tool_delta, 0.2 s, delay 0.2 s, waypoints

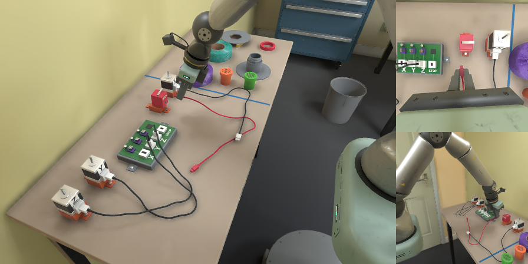R -53 486 661, -34 94 9, 26 1 96, 10. Camera 578, 0 70 71, 100 1 0

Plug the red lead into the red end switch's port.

R503509548494500515490
